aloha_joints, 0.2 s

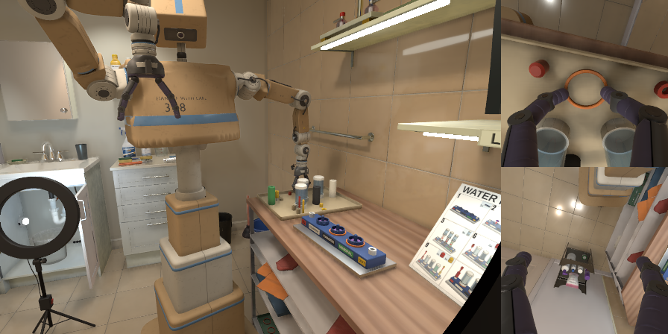R joints 134 28 -95 120 -83 41 93, 293 -187 1272, 0 0 -100, 0 100 0, 126, tips 0 -74 146, 0 74 147. L joints 27 84 -128 79 11 6 5, -4 626 822, 0 0 -100, 0 100 0, 38, tips 0 28 145, 0 -27 146. Torso joints 660. Base. Camera 1074 -341 1286, -84 50 -22, 52 86 -2
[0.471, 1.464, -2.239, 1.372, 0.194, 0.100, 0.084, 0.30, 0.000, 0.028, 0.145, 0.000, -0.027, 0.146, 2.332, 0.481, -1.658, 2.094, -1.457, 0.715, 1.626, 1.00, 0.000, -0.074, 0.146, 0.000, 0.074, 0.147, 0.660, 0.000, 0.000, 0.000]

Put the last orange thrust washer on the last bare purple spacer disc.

[0.474, 1.467, -2.238, 1.376, 0.191, 0.101, 0.082, 0.19, 0.000, 0.019, 0.143, 0.000, -0.014, 0.143, 2.332, 0.481, -1.658, 2.093, -1.458, 0.716, 1.626, 1.00, 0.000, -0.074, 0.146, 0.000, 0.074, 0.147, 0.660, 0.000, 0.000, 0.000]
